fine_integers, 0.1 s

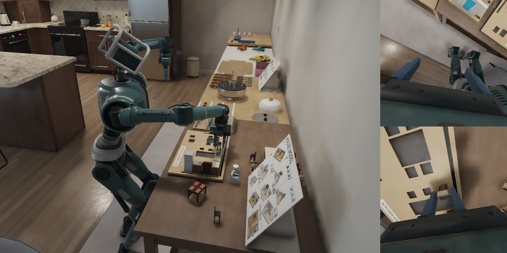R 547 -121 61, 0 0 -100, 96 -26 0, 33. L 255 330 322, 0 0 -100, 0 -100 0, 110. Base. Camera 298 -1438 855, 6 89 -46, 100 -6 1
54676,-12066,6085,24977,19054,-74,3328,25455,32991,32174,31412,19,18,11000,0,0,0

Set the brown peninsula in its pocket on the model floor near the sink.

54679,-12067,6985,24989,19069,-97,7028,25459,32992,32167,31413,20,16,11000,1,13,-3
